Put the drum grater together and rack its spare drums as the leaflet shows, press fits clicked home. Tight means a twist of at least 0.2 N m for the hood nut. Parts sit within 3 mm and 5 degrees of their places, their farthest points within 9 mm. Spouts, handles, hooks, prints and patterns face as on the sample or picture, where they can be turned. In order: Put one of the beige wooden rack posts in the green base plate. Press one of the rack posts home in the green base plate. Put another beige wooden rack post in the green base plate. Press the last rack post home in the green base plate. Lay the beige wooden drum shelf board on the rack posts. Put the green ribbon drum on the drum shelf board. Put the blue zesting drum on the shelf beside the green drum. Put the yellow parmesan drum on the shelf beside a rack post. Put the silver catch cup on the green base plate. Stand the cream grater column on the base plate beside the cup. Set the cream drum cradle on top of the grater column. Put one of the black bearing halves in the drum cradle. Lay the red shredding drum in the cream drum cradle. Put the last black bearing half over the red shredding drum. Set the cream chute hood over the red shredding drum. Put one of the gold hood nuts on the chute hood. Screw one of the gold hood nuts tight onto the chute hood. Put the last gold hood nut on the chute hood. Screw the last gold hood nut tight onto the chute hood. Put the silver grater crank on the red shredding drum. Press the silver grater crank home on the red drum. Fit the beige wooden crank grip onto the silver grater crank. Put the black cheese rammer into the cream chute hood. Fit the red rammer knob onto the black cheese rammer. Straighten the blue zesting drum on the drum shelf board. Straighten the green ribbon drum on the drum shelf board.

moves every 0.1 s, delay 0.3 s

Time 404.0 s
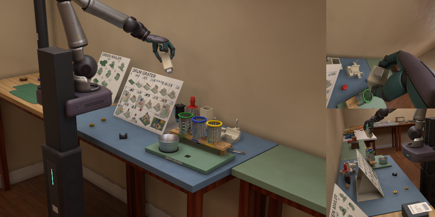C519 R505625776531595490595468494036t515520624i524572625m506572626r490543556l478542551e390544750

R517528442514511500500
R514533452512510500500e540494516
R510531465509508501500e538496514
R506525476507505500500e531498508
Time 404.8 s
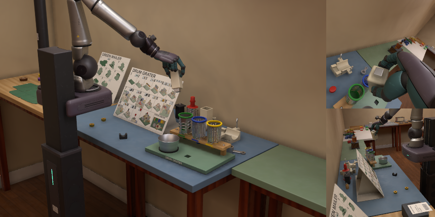C519 R515638744530595511591475467036t515520624i524572625m506572626r490543556l478542551e406542755

R509540468510508500500
R511551460513509500500
R512555456514510500500e565517457
R511557456514510501500e563524450
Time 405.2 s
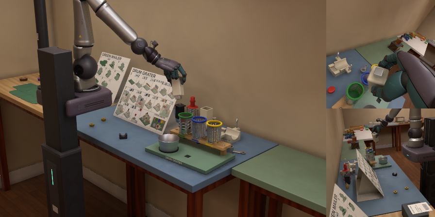C519 R517646738531594516589477461036t515520624i524572625m506572626r490543556l478542551e417542751

R511556457514510500500e557530447
R511556457514510500500e552535445
R510556457514510500500e546540444
R510555459514510500500e539543445
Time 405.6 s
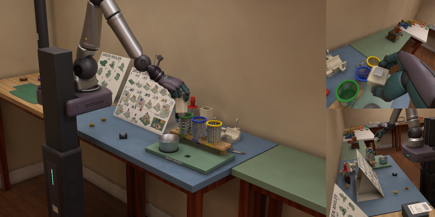C519 R521664724533591527584485448036t515520624i524572625m506572626r490543556l478542551e438549736

R509554462513510500500e532545448
R507548469510508500500
R505541478507506500500
R502529487504503500500
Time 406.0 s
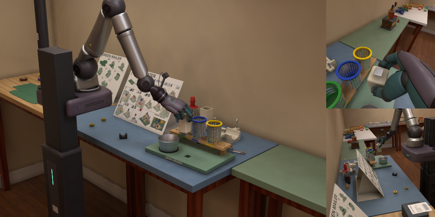C519 R525682711536585537578494438036t515520624i524571625m506572626r490543556l478542551e452563717

R500519494
R499509498
hold
hold
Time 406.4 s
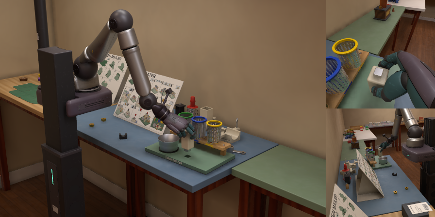C519 R527695704539582542574500433036t515520624i524571625m506572626r490543556l478542551e458573709

hold
hold
hold
R498499502
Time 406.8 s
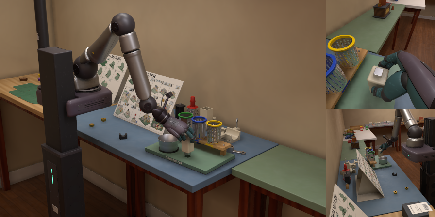C519 R527697703539582542574500433036t515520624i524571625m506572626r490543556l478542551e459574708

Ri498487498m500486495
R498498502
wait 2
R499499501
hold
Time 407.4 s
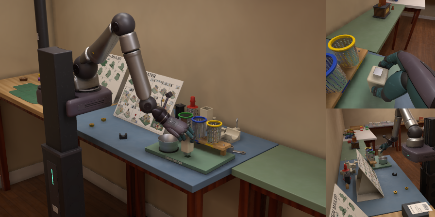C519 R527697704539582542574500433036t515520624i524571626m507572625r490543556l478542551e459573709

hold
R499501501501501500500
R500502501502502500500
R500504502
R500505502502502500500
R500506502501502499500
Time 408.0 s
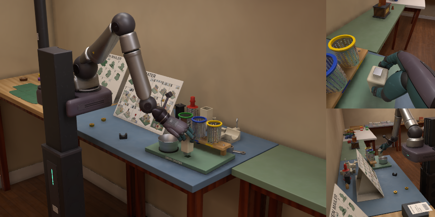C519 R527698704539582543573500432036t515520624i524571626m507572625r490543556l478542551e459574709

R500507501501502499500
R499507501e504507496
R499506501e502507496
R499506501
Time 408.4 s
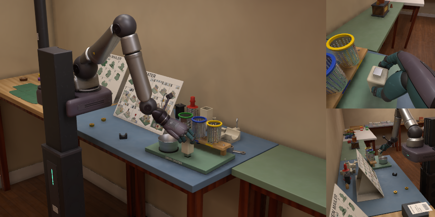C519 R527700704540581543572501430036t515520624i524571626m507572625r490543556l478542551e461576708

R499507501
R499507501
R499506500
R499505500
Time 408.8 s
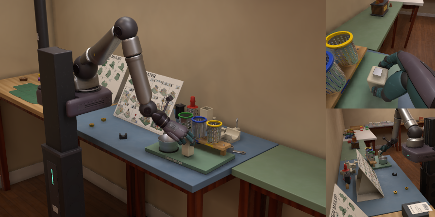C519 R527702704541580543571501430036t514520624i524571626m507572625r490543556l478542551e462578707

hold
R499499501
hold
hold
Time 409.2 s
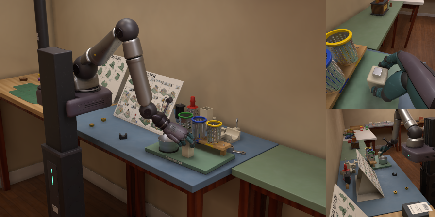C519 R527704704541580543571501430036t515520624i524571626m507571625r490543556l478542551e463579707

R499499501
hold
hold
Rt504529491i498486496m499485494
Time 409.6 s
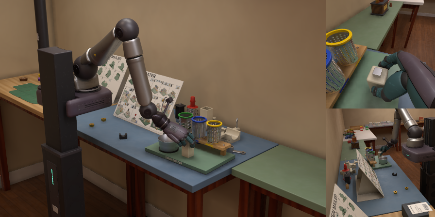C519 R528703704541580543571501430036t515520624i524571626m507571625r490543556l478542551e463579707

Rt506545481i497477492m499478490r500500501l501499501
Rt507553473i497472490m498473487
hold
Rt508554471i497470489m500471486r500501499l500501500
R498502500
R498504500
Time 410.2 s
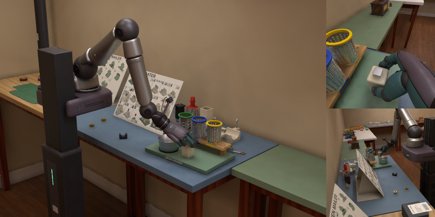C519 R528703704541580543571501430035t514521624i523571626m504571625r490543557l478541551e463579707

R497507500
R497509500i500471489m508471486
R497511500
R498512501t507554471
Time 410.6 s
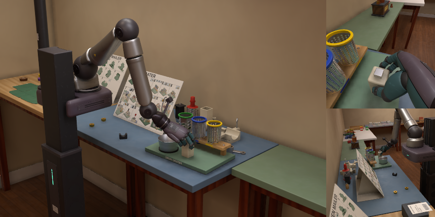C519 R528703704541580543572500431035t513521624i520571625m497570624r490543556l478542551e463579707

R500513502t504554471i496470489m500472487
R500515502
R500516502t504554471i496471489m497473488
R500516503
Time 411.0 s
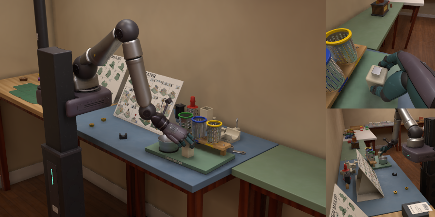C519 R527704704542580543572500430035t518521624i525571625m506570624r490543556l478542551e463580706

R500518503
R501520503
R502500500500500500500
hold
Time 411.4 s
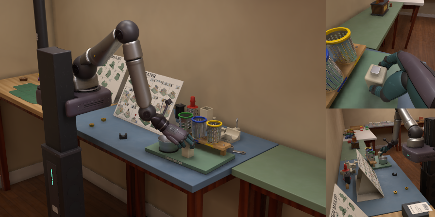C519 R527705703542580543572500430035t521520624i524570625m506570624r490543556l478542551e464582706

hold
hold
hold
hold
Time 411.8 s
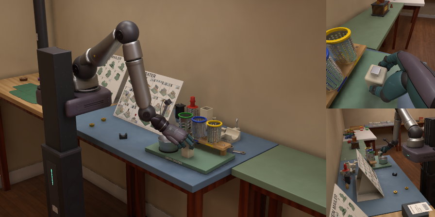C519 R527705703542579544572499431035t520519624i524569625m505569624r490543556l478542551e463581706

R500499500500500500500
hold
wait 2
R499499500
hold
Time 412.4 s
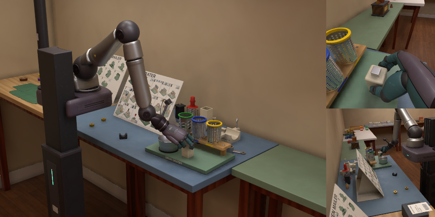C519 R527705703542579544572499431035t519520624i524570625m505569624r490543556l478542551e463581706

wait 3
R500500500t501532491i498485496m501486495
R501501500t500499500i500499500m500499500
R501502500500501501500t500498500i500502500m500502500
Rt500497499i500505500m499504500
Rt499492499i500511500m500511500r500499502l500499501
R500501501500500500500t497481499i500522500m500522501r500500504l501498505
Rt496473498i500530499m501531500r500499504l500499503
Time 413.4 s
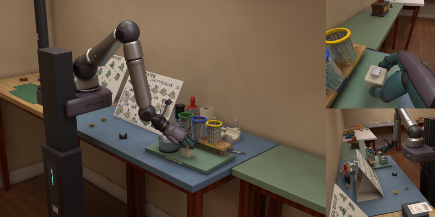C519 R527705703542580543572500431040t520516625i524571625m505571625r490543556l478542551e464581706

Rt497481499i500521499m501522500r500497504l501498505
Rt498491499i500510499r500497504l500500503
Rt499500501r500499504l500500502
Rr500501503l500500502
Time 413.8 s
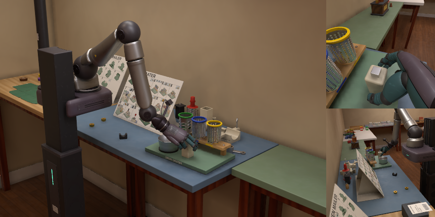C519 R528706703542580543572500430090t516493623i524599626m505598626r490542560l478541555e464581706

Rr500500502
Rr500500502
hold
Rl501500501
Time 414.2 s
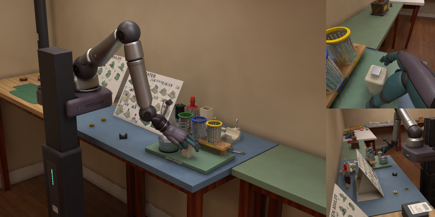C519 R528706703542580543572500430096t515490624i524603625m506603625r490541564l478540558e464581706

R499499500
R498497499
R496494498l500499500
R494488496
R492481493499499500500
R494474495498497500500
R498469501497494500500e479476505
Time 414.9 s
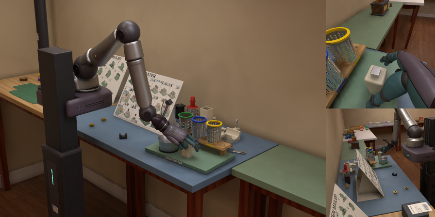C519 R527705703542580543572500430096t515490624i524603625m506603625r490540566l479539559e463580706

R506465511495489500500
R514462520493485500500
R520461528491481500500
R524460532490479500500
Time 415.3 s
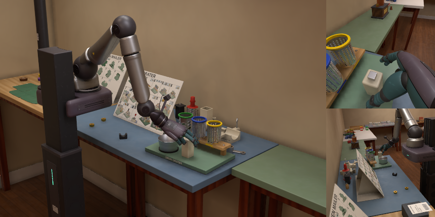C519 R526697702540581543575498433096t515490624i524603625m506603625r490540566l479539559e457573708

R526463535489478500500e488481517
R527467537489479500500e491486514
R529475539489479500500
R530483542490479500500
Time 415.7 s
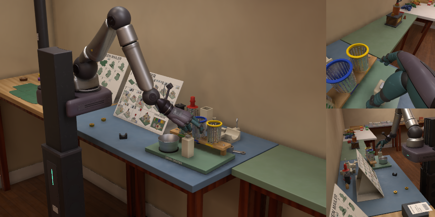C519 R532684710531585542587493451096t515490624i524603625m506603625r490540566l479539559e453565715

R532491543490479500500
R533496545490479500500
R533498546490479500500
R533498547490479500500
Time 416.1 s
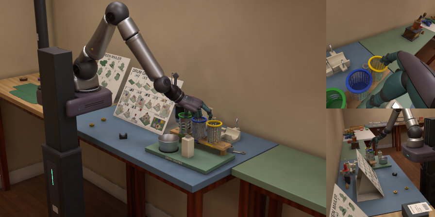C519 R541677723521590538596489474096t515490624i524603625m506603625r490540566l479539559e454564718

R532499546490479500500
R532500546490479500500
R531503545490479500500
R530509543489479500500
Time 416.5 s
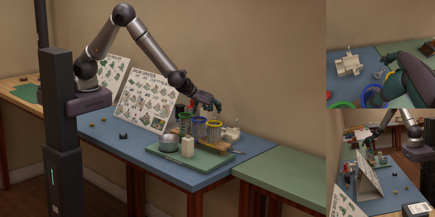C519 R552676737512594532599488499096t515490624i524603625m506603625r490540566l479539559e462566725

R528518540489479500500
R525528537489479500500
R523536534490478500500
R521541532490478499500
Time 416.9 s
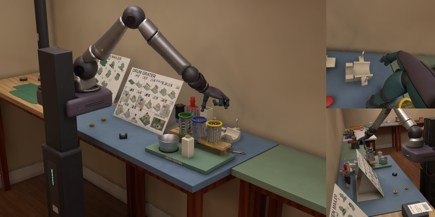C519 R563678751505597522596490524096t515490624i524603625m506603625r490540566l479539559e472572736

R520543531490478499500
R519544530490479499500
R517541527491482500500
R513536521493486500500
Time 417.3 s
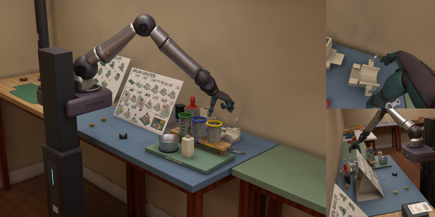C519 R571690762500599511587494548096t515490624i524603625m506603625r490540566l479539559e483584743

R508528514495490500500
R503519507
R500511503
hold
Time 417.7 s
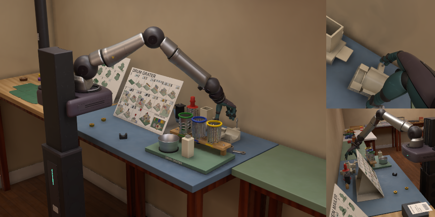C519 R577704770499600502576500565096t515490624i524603625m506603625r490540566l479539559e490597749

R499501501500500499500
hold
hold
hold
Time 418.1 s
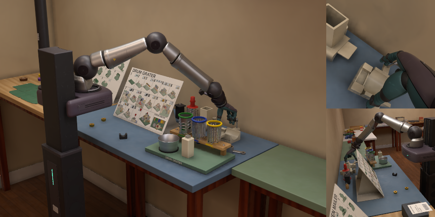C519 R577708771499600500574501568096t515490624i524603625m506603625r490540566l479539559e491600750

R498500500
R497502500
R497505500
R497506499
R497506499
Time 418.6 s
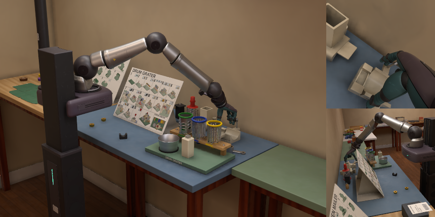C519 R577708772499600500574501568096t515490624i524603625m506603625r490540566l479539559e491600750

R497506499
R497507500
R497507500
R498507500500500499500
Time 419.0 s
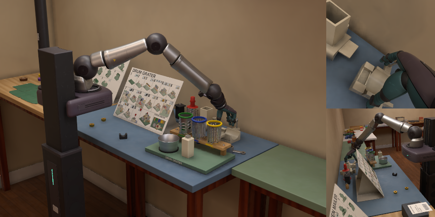C519 R577710771499600500574501568096t515490624i524603625m506603625r490540566l479539559e492601749

R498506500
R498506500
R498506501
R498507500
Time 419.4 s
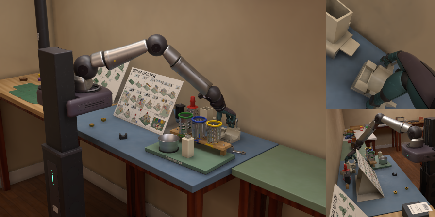C519 R577713771500600500574500568096t515490624i524603625m506603625r490540566l479539559e492603748

R499507500
R499507500
Re502505504
hold
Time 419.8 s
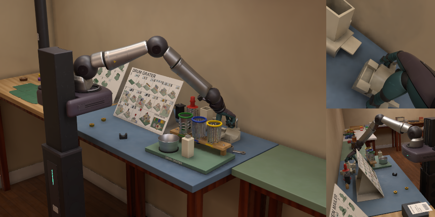C519 R576716771500600500574500568096t515490624i524603625m506603625r490540566l479539559e493605748

hold
hold
hold
Rt500506501i500493501m500495500
